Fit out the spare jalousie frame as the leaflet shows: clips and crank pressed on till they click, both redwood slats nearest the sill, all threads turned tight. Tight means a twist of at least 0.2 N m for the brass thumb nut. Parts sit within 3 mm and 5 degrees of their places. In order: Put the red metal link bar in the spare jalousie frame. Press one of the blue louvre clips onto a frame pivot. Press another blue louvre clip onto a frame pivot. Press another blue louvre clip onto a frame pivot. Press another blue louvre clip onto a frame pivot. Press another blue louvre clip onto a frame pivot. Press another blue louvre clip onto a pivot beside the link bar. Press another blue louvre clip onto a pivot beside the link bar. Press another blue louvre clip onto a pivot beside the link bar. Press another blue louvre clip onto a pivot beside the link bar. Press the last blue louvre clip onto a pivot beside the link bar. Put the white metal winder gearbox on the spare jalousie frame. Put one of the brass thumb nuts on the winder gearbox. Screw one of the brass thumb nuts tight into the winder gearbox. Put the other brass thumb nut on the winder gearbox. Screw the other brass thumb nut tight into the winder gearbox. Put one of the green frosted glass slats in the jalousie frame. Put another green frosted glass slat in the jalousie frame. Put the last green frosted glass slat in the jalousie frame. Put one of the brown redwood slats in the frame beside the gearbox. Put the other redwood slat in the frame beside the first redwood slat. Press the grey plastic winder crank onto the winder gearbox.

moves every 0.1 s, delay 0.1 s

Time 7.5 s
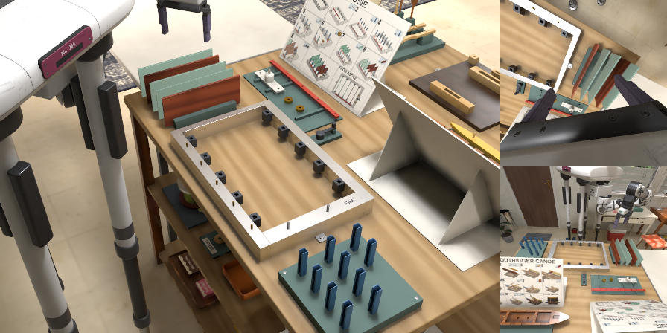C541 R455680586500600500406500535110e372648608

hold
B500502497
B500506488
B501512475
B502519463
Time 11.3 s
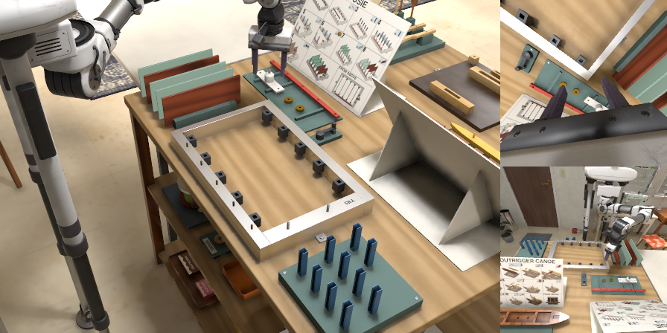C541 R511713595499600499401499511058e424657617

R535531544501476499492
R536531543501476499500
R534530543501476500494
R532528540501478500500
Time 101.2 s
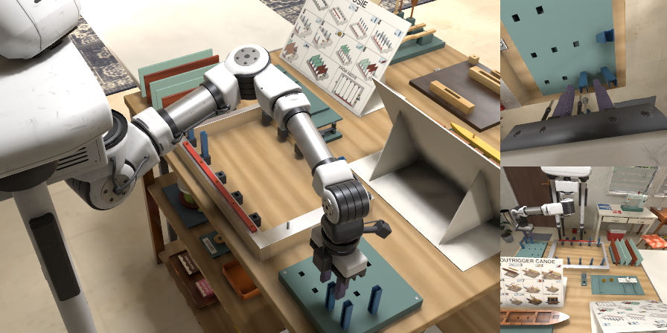C541 R539730422500600500551501414036e498655500

R500514501
R500506501
hold
hold
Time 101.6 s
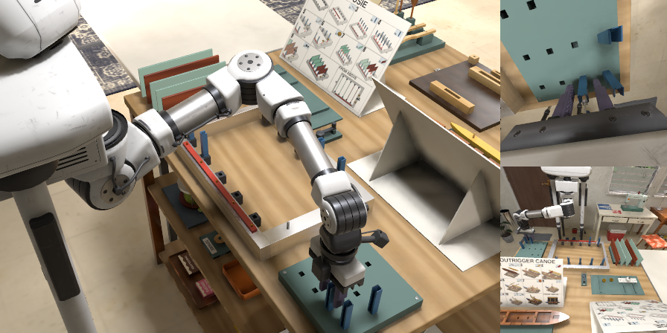C541 R539735422500600500551500414036e499658500

hold
hold
hold
R500500500500500500464
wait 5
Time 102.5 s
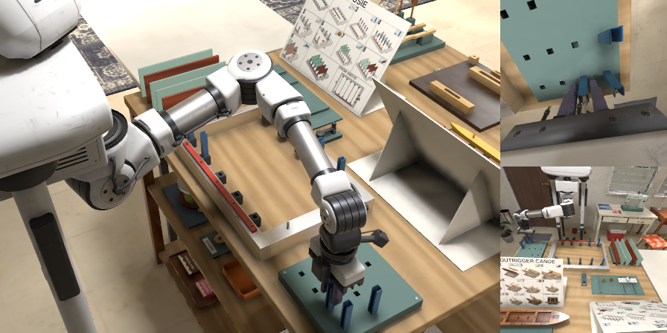C541 R539735422500600500551500414017e499658500

hold
hold
R500496500
R500484500
R498472504500503500500
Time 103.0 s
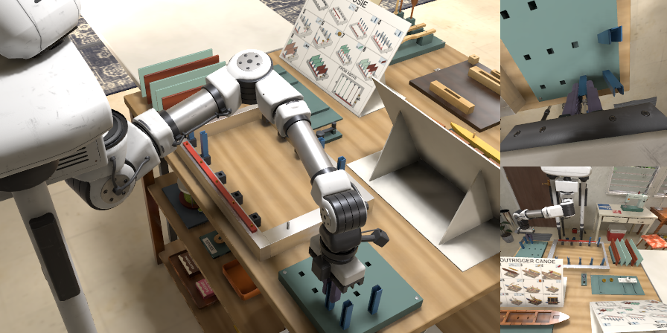C541 R539734422500600500551500414013e499658500

R493465513500511500500e485487513
R485469526500523500500e476492524
R476482540500537500500e465501537
R470494550500547500500
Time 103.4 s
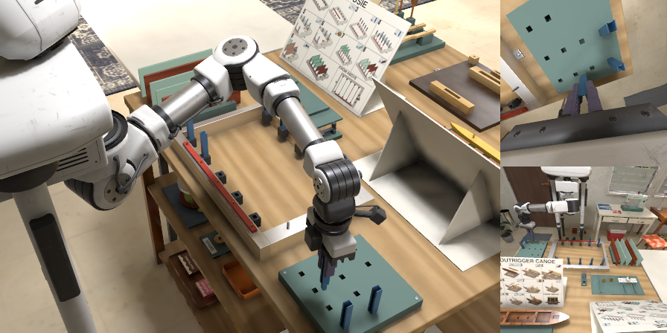C541 R534721430501600500529500404013e492653506

R467499555500550501500
R467499555500551501500
R467499555501551500500
R467500555501551500500
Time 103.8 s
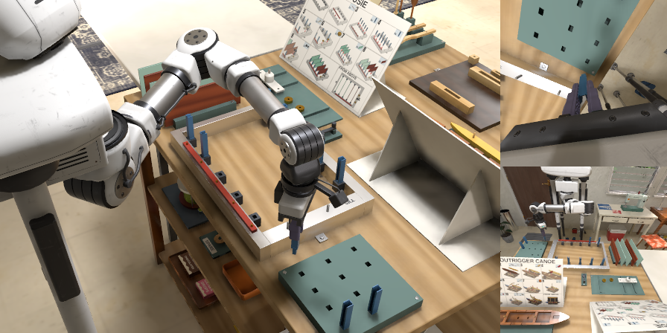C541 R520720452501600499458500409013e471658524

R467500555500551501500e434522527
R467500555500551501500e433524520
R467500555501551500500e431525514
R468499554501551500500
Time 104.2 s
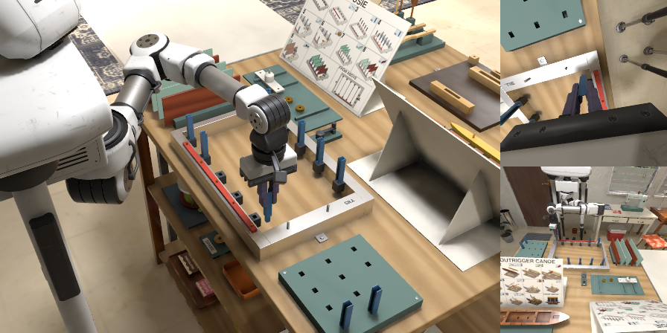C541 R505720475500600499408500462013e443667535

R468499554501550501500
R469500553501549501500
R469500553500549500500
R469500552500548500500e444515488
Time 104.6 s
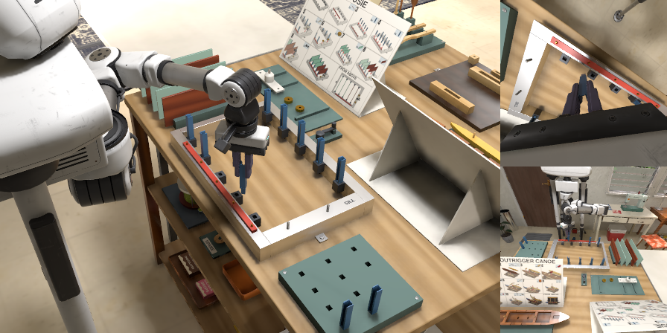C541 R492719497500600499406501533013e415676536

R470500549501546500500
R474501543501540500500e457477484
R483508529501527501500e471474488
R491513516501514501500
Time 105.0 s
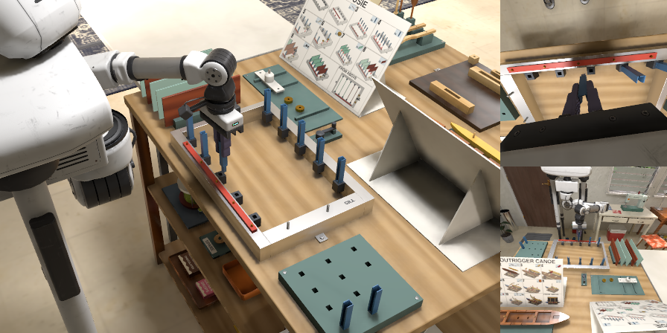C541 R479719516500600499442501581013e393677530

R498512506500506500500
R500506502
hold
hold
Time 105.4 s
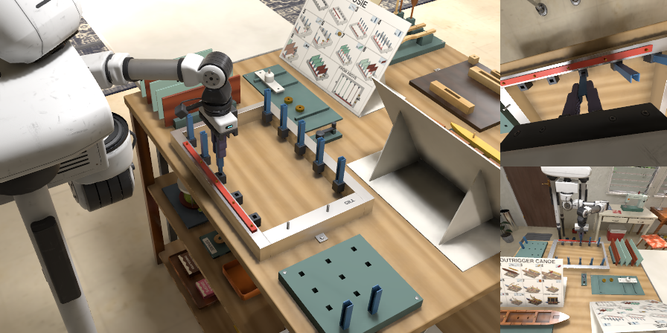C541 R478724518500600499449501586013e390676528

hold
hold
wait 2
R500502500
R500504500
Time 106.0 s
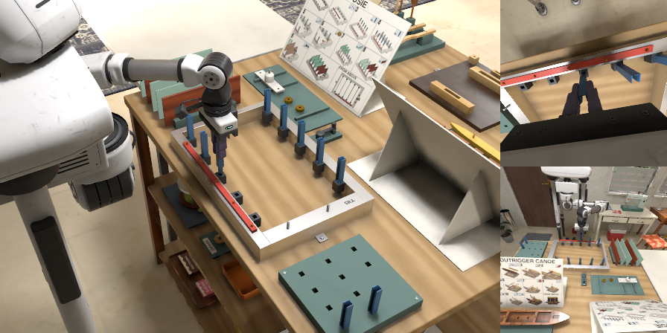C541 R478724518500600499449500586013e390676528

R500506500
R500506500
R500506500
R500506500
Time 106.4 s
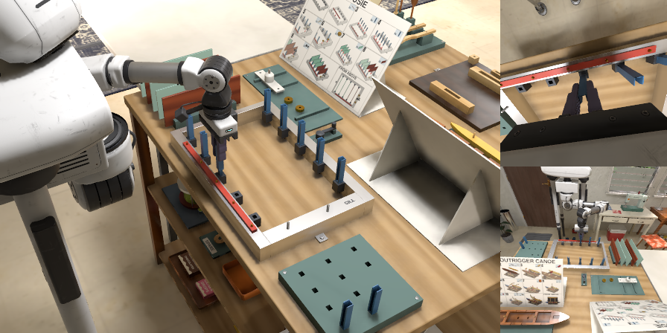C541 R478726518500600499449500586013e389677528

R500506500
R500505500
R500505500
R501506500
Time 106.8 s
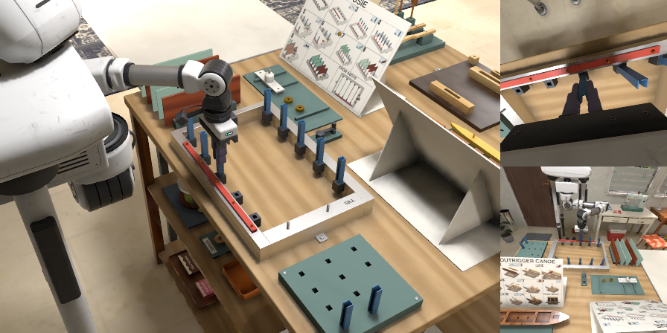C541 R478728518500600499449500586013e389678528

R501506500
R500505500
R500505500
R500507500
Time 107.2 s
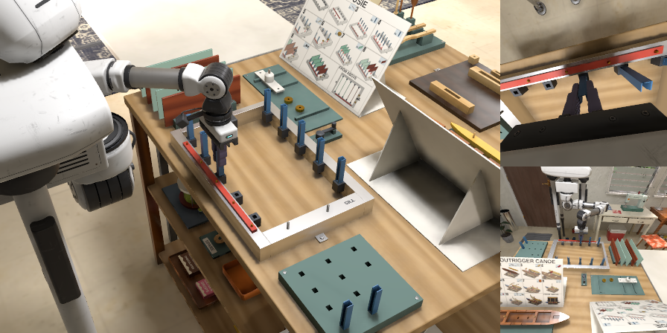C541 R478730518500600499449500586013e389679528

R501510500
R501512500
R501501500
hold
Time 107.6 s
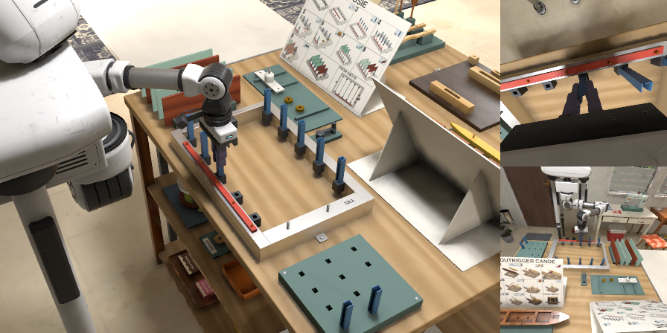C541 R478730518500600500449500586013e389679528

hold
hold
hold
hold
R501499500
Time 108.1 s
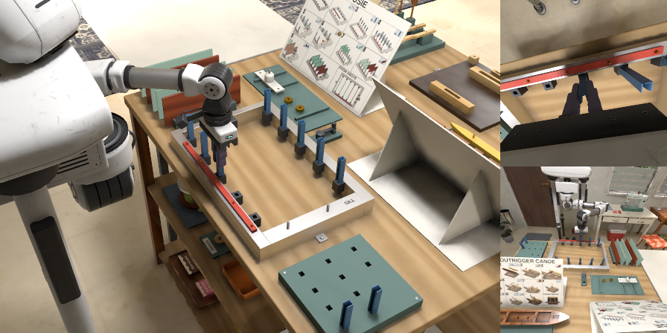C541 R478730518500600500449500586013e389679528

R501497500
hold
hold
R500500500
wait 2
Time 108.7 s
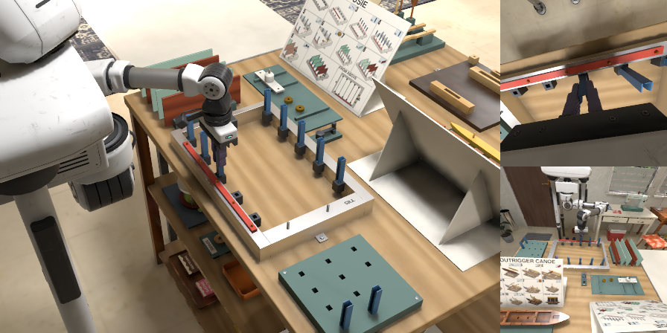C541 R478730518500600500449500586013e389679528

hold
R500500500500500500511
hold
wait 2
R500494500
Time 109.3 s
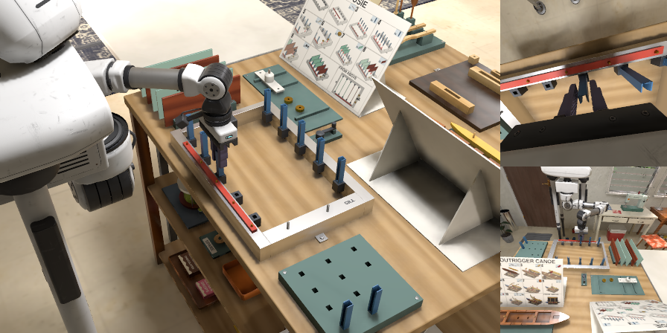C541 R478730518500600500449500586024e389679528

R501479500
R501464500
R500452500
R505451494e508466500
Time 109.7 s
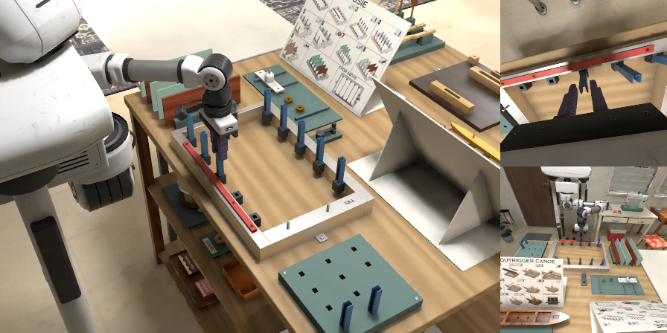C541 R478722518500600500449500586024e390675528

R517460479e522464504
R528475465500500500503e537470508
R536492456
R538504453
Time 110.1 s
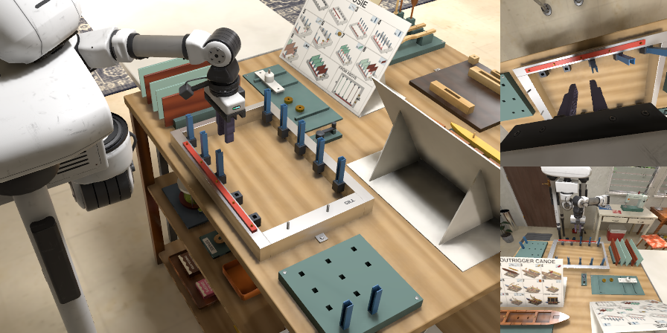C541 R485705510500600500449500586024e398661530

R539508451
R539508450
R540508450
R540508451499500500503
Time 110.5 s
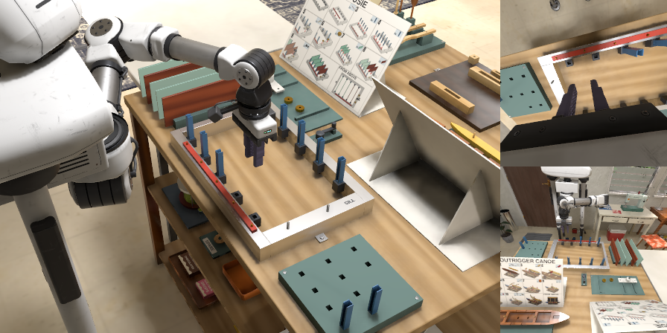C541 R502707490500600500449500586027e423655534

R540508451
R539508451
R539508451500500499500e562492478
R540508451
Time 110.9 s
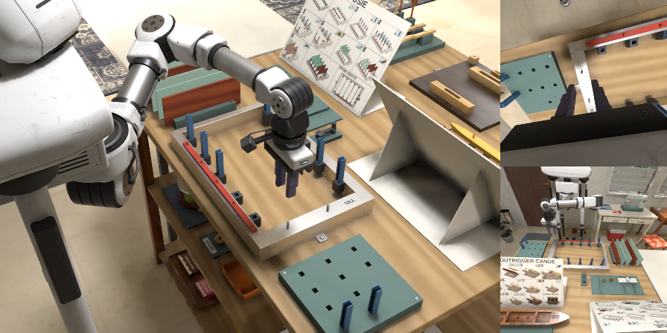C541 R519711470499600500449500586030e452652529

R540507451
R540508451500500500504
R540508451
R540508451500500499505
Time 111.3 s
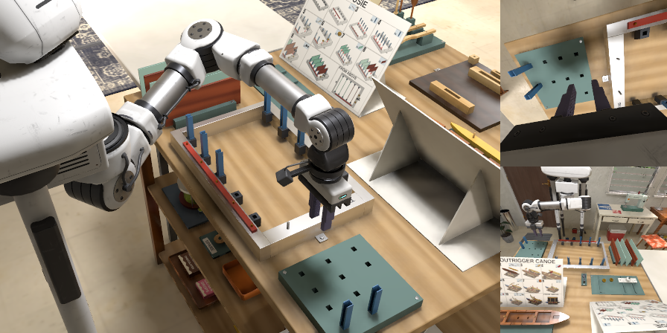C541 R536714449499600500449499586030e477651517

R540508451
R539511453
R535517458
R527524468
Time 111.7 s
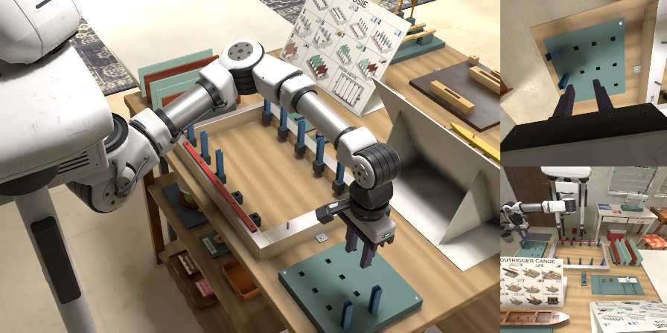C541 R553717429499600500449500586035e498654499

R515531484
R505534497
R501531502
R500523501
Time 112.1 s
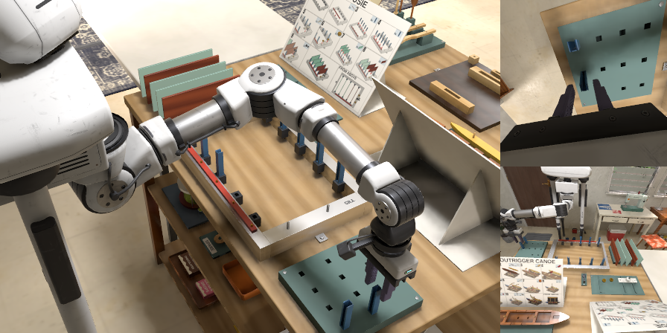C541 R560729420500600500449500586035e505661490

R500513500
R500506501
hold
hold
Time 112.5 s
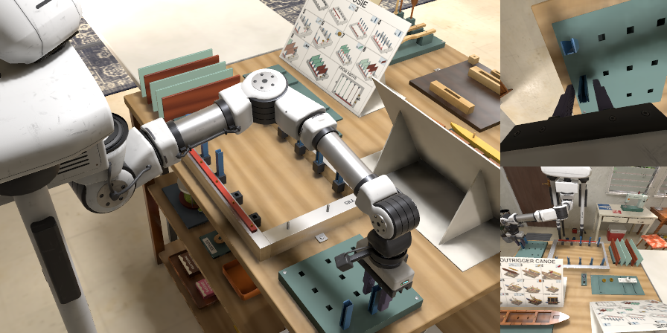C541 R560735421500600500449500586035e506664491

R500500500
hold
hold
hold
R500500499500499500465
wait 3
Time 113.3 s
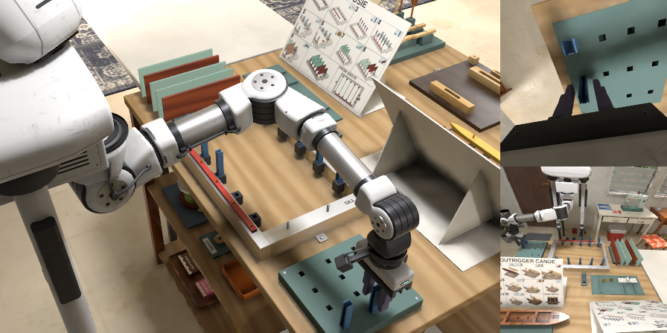C541 R560735421500600500448500585028e506664491

hold
hold
R500498500
R500488500
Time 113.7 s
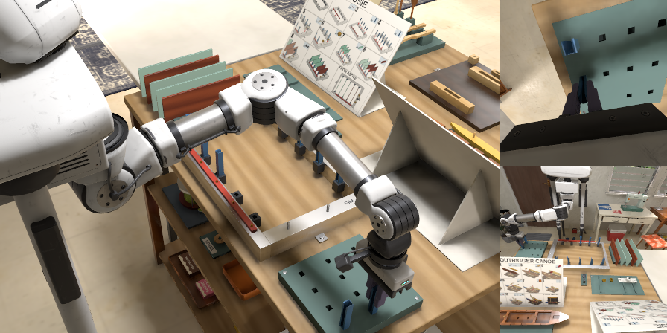C541 R560735421500600500448500585013e506664491

R500475501
R498462503500497500500
R494456507500492500500
R483460520500479500500
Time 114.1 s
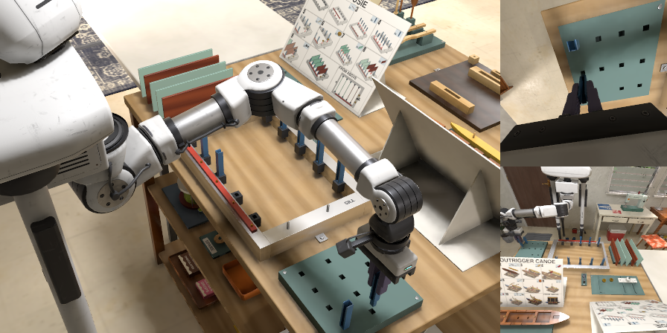C541 R560723421500600500445500584013e504659491

R473471532500465500500
R467486540500456501500e467490539
R464497542500453501500e464496540
R464504543500452501500e461500540
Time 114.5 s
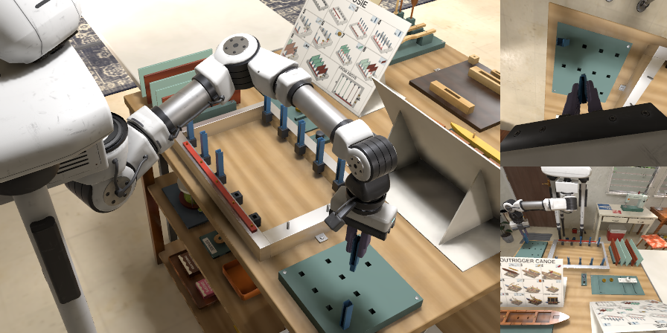C541 R548713435500600500411500546013e494650502

R463504543500452500500e458504539
R463504542500452500500e455501535
R464504542500453500500
R464504542500453501500e449502530
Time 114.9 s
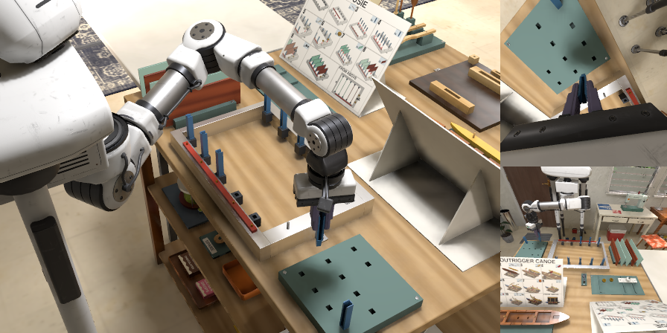C541 R532715452501600500403501478013e476651518

R464504543499452501500e447508528
R464505543499452500500e443502522
R464504543500453500500e439493515
R463503542500453501500e439492509
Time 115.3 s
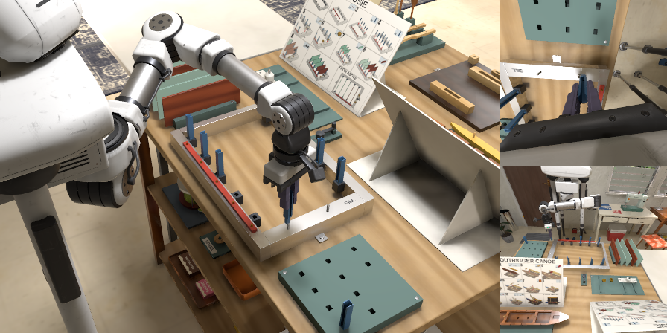C541 R516717470501600499440500420013e452651529

R463504542500452501500e439507510
R464504542500452501500e440511507
R465504542500454500500e440504499
R467503539501457500500e444494492
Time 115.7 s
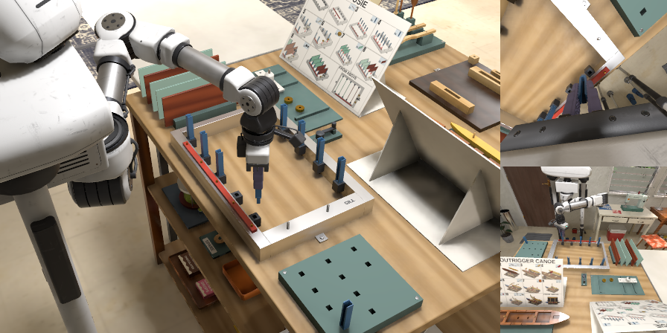C541 R500718488500600499505499400013e426652533

R471504533501463501500e454495491
R481509522500475501500e472499494
R491514511500487500500
R497513504500495500500
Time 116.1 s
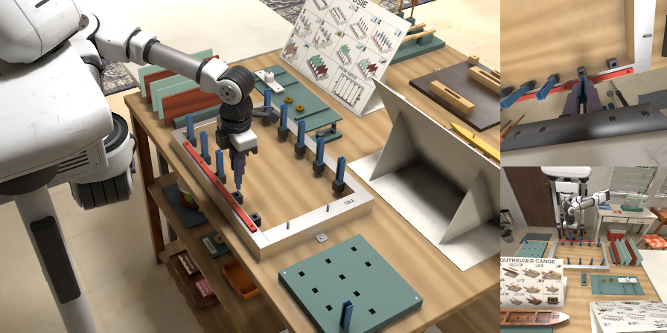C541 R490721499500600500549500413013e406651530

R499507502
R500503500
hold
R500500500
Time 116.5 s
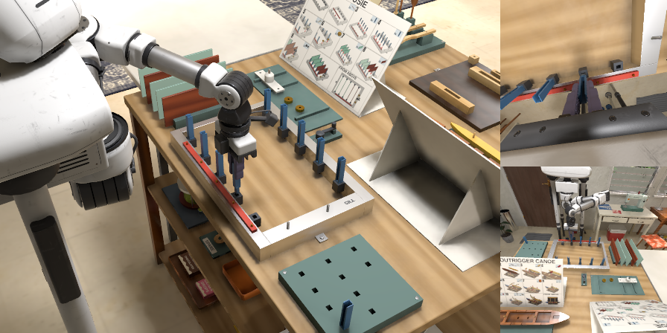C541 R489724500500600500551500414013e405652530

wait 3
R500501500
R500502500500500501500
R500504500
R500505500
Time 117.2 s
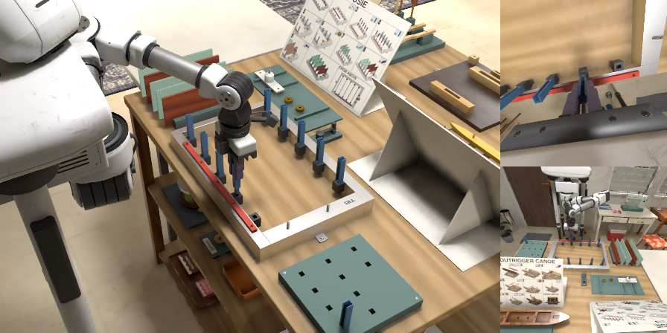C541 R489725500499600500551500414013e406652530

R500506500
R500506500
R500506500
R500505500
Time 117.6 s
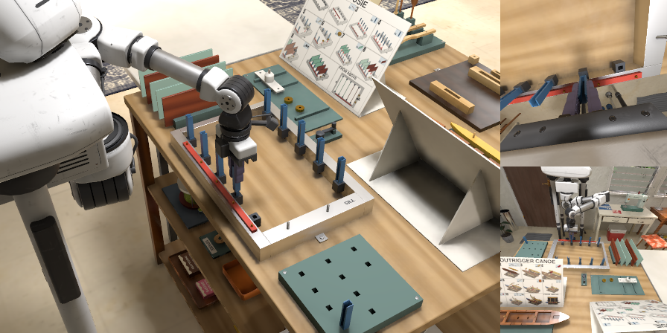C541 R489727500499600500551500414013e406653530

R500505500
R500506500
R500506500
R500505500
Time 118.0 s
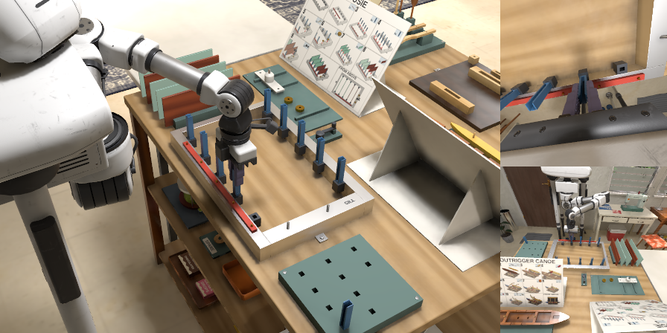C541 R489730500499600500551500414013e407654531

R500505500
R500505500
R500507500
R500510500
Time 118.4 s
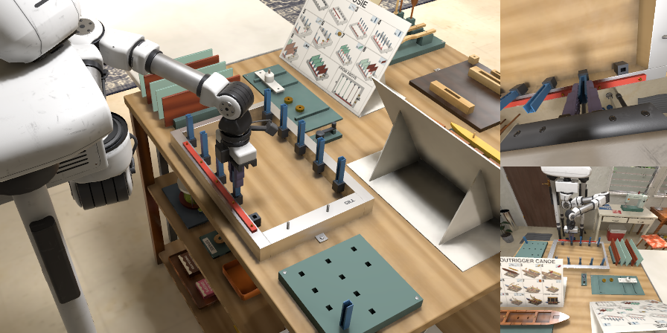C541 R489730500499600500551500414013e407655531

R501500500
hold
R500500500
hold
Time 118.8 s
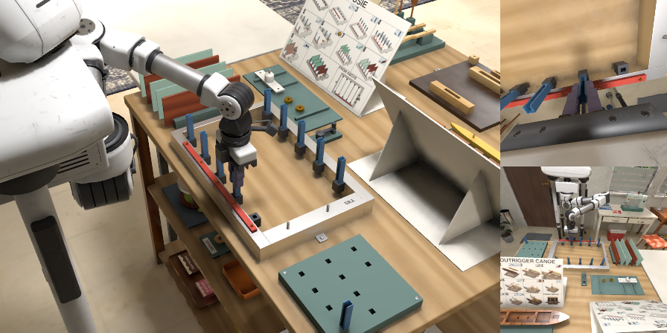C541 R489731500499600500551500414013e407655531

hold
hold
R500498500
R500497500
hold
R500496500
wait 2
R500500500
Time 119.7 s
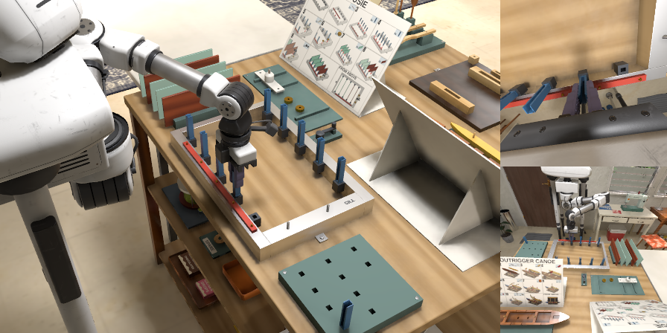C541 R489731500499600500551500414013e407655531

hold
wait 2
R500500500500500500511
hold
hold
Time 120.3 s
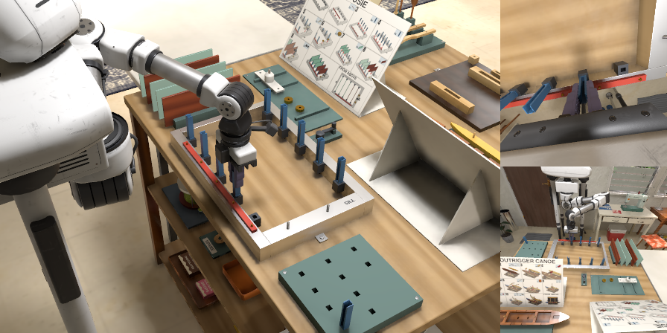C541 R489731500499600500551500414013e407655531

hold
hold
hold
R500494500
R500479500
